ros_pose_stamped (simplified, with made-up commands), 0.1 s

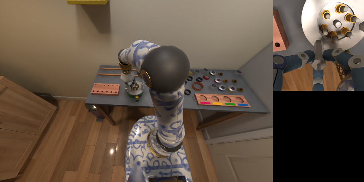R 425 184 129, 1 0 -100, -71 -70 -1, 16, tips 0 -16 146, 14 8 146, -14 8 147. Base. Camera 11 147 670, 56 -3 -83, -5 -100 0
pose: {position: {x: 0.4247, y: 0.1843, z: 0.1292}, orientation: {x: -0.922, y: 0.387, z: -0.003, w: 0.003}}
gripper: {position: 0.0163}
thumb: {thumb_x: 0.0000, thumb_y: -0.0156, thumb_z: 0.1456}
index: {index_x: 0.0145, index_y: 0.0080, index_z: 0.1462}
middle: {middle_x: -0.0144, middle_y: 0.0077, middle_z: 0.1465}
base: {forward: 0.0000, left: 0.0000, turn_left: 0.000}

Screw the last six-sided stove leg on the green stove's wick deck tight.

pose: {position: {x: 0.4247, y: 0.1844, z: 0.1289}, orientation: {x: -0.944, y: 0.330, z: -0.002, w: 0.003}}
gripper: {position: 0.0183}
thumb: {thumb_x: 0.0000, thumb_y: -0.0166, thumb_z: 0.1456}
index: {index_x: 0.0165, index_y: 0.0090, index_z: 0.1462}
middle: {middle_x: -0.0146, middle_y: 0.0084, middle_z: 0.1459}
base: {forward: 0.0000, left: 0.0001, turn_left: 0.000}
